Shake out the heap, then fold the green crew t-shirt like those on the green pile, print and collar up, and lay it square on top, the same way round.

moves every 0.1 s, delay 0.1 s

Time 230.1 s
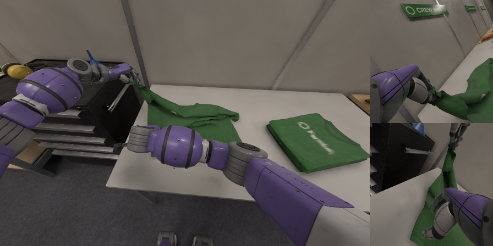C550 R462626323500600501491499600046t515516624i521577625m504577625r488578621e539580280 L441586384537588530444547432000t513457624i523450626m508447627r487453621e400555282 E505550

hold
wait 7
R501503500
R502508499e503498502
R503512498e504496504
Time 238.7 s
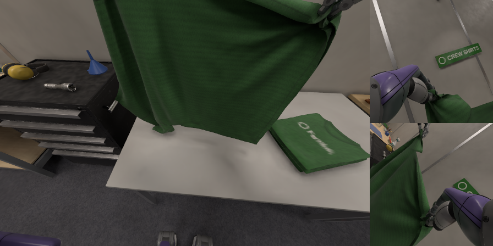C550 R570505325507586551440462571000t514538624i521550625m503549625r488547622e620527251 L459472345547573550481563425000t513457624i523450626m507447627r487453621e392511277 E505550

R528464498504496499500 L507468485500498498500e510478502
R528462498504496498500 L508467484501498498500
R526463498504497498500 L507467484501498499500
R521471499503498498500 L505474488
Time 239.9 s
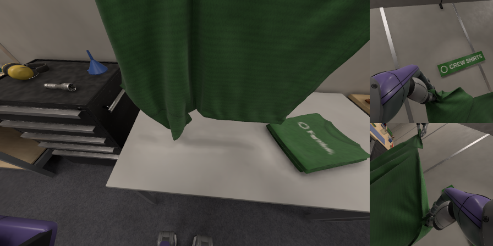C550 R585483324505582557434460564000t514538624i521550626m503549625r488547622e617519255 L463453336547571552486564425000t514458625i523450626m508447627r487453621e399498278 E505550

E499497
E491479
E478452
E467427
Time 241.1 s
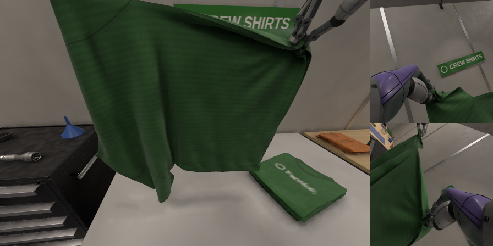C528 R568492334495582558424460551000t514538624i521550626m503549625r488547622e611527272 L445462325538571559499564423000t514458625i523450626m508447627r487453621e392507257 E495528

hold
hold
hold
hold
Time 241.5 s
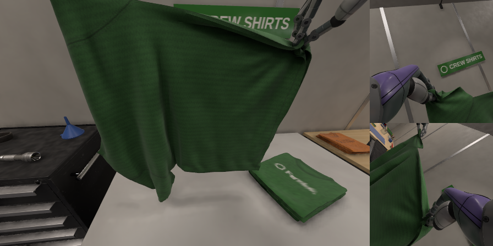C528 R568492334495582558424460551000t514538624i521550626m503549625r488547622e611527272 L445462325538571559499564423000t514458625i523450626m508447627r487453621e392507257 E495528

hold
hold
hold
hold
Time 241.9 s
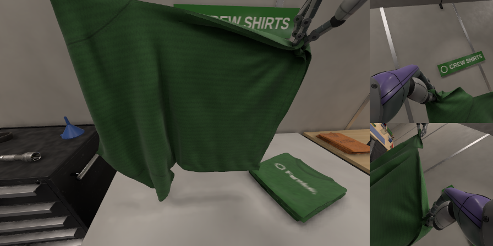C528 R568492334495582558424460551000t514538624i521550626m503549625r488547622e611527272 L445462325538571559499564423000t514458625i523450626m508447627r487453621e392507257 E495528

hold
hold
hold
hold
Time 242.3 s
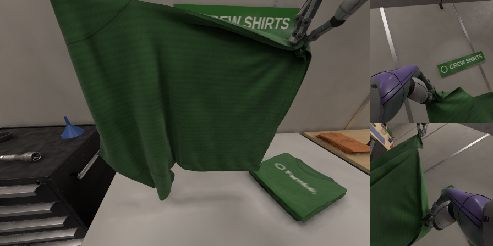C528 R568492334495582558424460551000t514538624i521550626m503549625r488547622e611527272 L445462325538571559499564423000t514458625i523450626m508447627r487453621e392507257 E495528

hold
hold
hold
hold
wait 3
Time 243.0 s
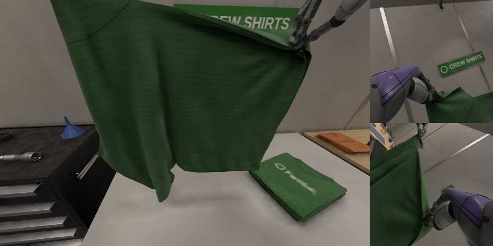C528 R568492334495582558424460551000t514538624i521550626m503549625r488547622e611527272 L445462325538571559499564423000t514458625i523450626m508447627r487453621e392507257 E495528

hold
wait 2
B498500500
B489497500
B475493501
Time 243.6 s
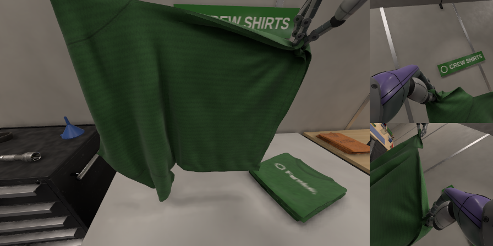C528 R568492334495582557424460551000t514538624i521550626m503549625r488547622e611527272 L445462325538571559499564423000t514458625i523450626m508447627r487453621e392507257 E495528

B461490501
B450487501
L501498494 B443485501
B441484501
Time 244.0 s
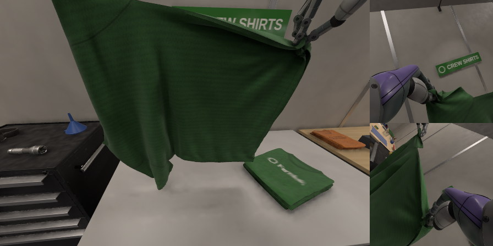C528 R568492334495582557424460551000t514538624i521550626m503549625r488547622e611527272 L445462325538571559499564423000t514458625i523450626m508447627r487453621e392507257 E495528

B445485501
B452487501
B462490501
B475494500
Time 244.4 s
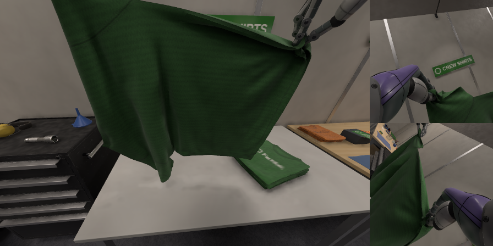C528 R568492334495582558424459551000t514538624i521550626m503549625r488547622e610528272 L445462325538571559499564423000t514458625i523450626m508447627r487453621e392507258 E495528

hold
hold
hold
hold
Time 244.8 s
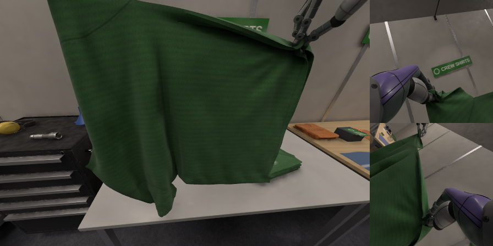C528 R568492334495581558424459551000t514538624i521550626m503549625r488547622e611528272 L445462325538571559499564424000t514458625i523450626m508447627r487453621e392507258 E495528

hold
hold
hold
hold
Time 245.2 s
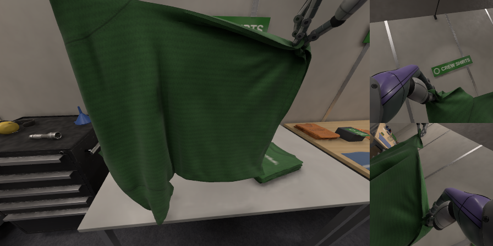C528 R568492334495582558424459551000t514538624i521550626m503549625r488547622e611528272 L445462325538571559499564423000t514458625i523450626m508447627r487453621e392507258 E495528

hold
hold
R500500499 L500500499
R500500500 L500500500
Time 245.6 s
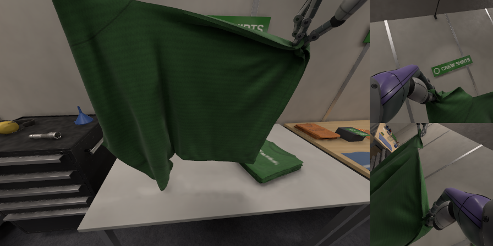C528 R568492334495582558424460551000t514538624i521550626m503549625r488547622e611527272 L445462325538571559499564423000t514458625i523450626m508447627r487453621e392507257 E495528

hold
hold
hold
hold
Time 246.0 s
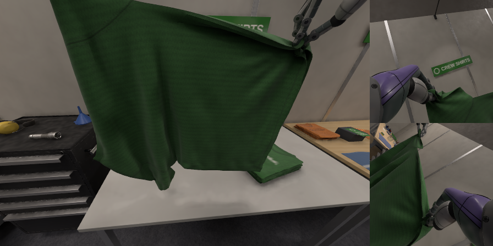C528 R568492334495582557424460551000t514538624i521550626m503549625r488547622e611527272 L446462325538571559499564423000t514458625i523450626m508447627r487453621e393507257 E495528

hold
hold
hold
hold
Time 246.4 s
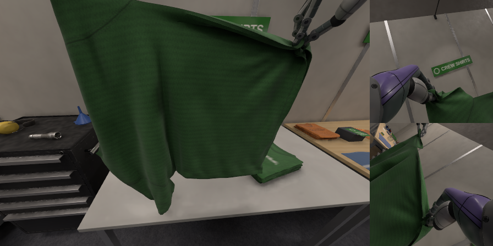C528 R568492334495582557424460551000t514538624i521550626m503549625r488547622e611527272 L446462325538571559499564423000t514458625i523450626m508447627r487453621e393507257 E495528

hold
hold
hold
hold
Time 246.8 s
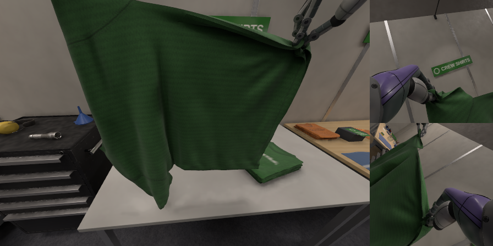C528 R568492334495582557424460551000t514538624i521550626m503549625r488547622e611527272 L446462325538571559499564423000t514458625i523450626m508447627r487453621e393507257 E495528

hold
hold
hold
hold
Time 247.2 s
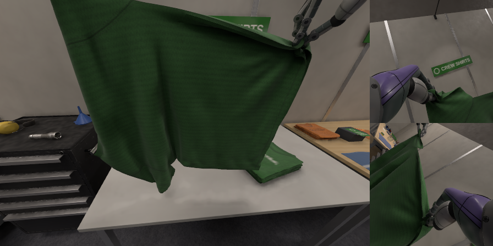C528 R568492334495582557424460551000t514538624i521550626m503549625r488547622e611527272 L446462325538571559499564423000t514458625i523450626m508447627r487453621e393507257 E495528

hold
hold
hold
hold
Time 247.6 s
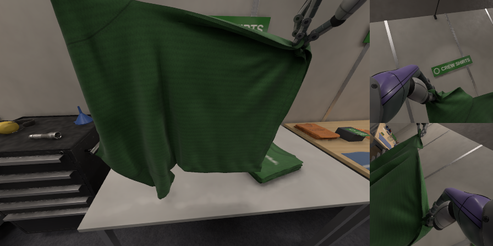C528 R568492334495582557424460551000t514538624i521550626m503549625r488547622e611527272 L446462325538571559499564423000t514458625i523450626m508447627r487453621e393507257 E495528

hold
hold
hold
hold
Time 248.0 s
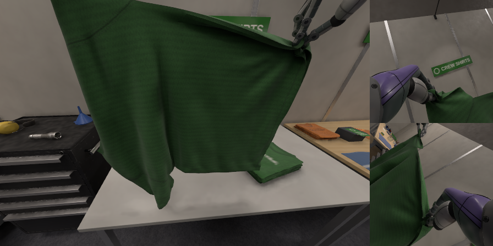C528 R568492334495582557424460551000t514538624i521550626m503549625r488547622e611527272 L446462325538571559499564423000t514458625i523450626m508447627r487453621e393507257 E495528

hold
hold
hold
hold
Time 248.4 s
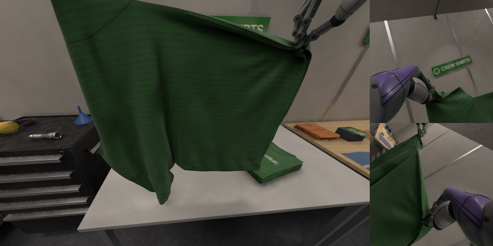C528 R568492334495582557424460551000t514538624i521550626m503549625r488547622e611527272 L446462325538571559499564423000t514458625i523450626m508447627r487453621e393507257 E495528

hold
hold
hold
hold
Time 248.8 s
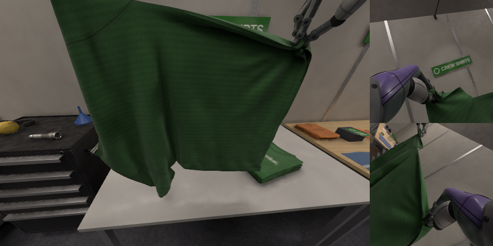C528 R568492334495582557424460551000t514538624i521550626m503549625r488547622e611527272 L446462325538571559499564423000t514458625i523450626m508447627r487453621e393507257 E495528

hold
hold
hold
hold
